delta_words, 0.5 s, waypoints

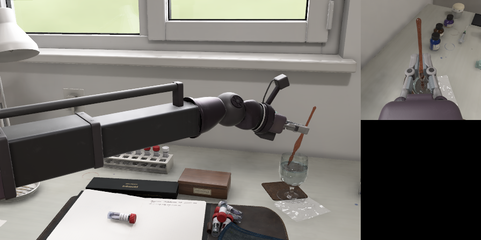R 279 284 813, 91 32 26, 27 1 -96, 5. Camera 459, 0 30 95, 100 1 0

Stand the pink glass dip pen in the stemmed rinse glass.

R down 27 tipright 1 close 5
